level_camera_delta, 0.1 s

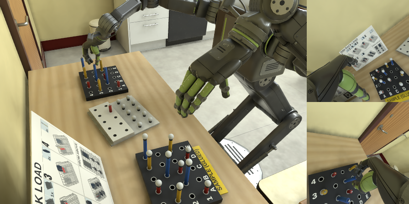R -282 550 1017, 1 100 0, -89 1 46, 22, tips 15 28 124, 24 65 125, 6 65 125, -10 41 62, -22 40 57. L 109 318 420, 0 100 0, 93 0 38, 96, tips 15 12 123, 21 -106 124, 4 -106 125, -13 -107 122, -28 -104 102. Base. Camera 678, 0 61 79, 100 0 0

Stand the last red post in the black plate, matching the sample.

R506487485500500500501t500500500i500501500m500501500r500500502l500500501 L500500500 B500500500
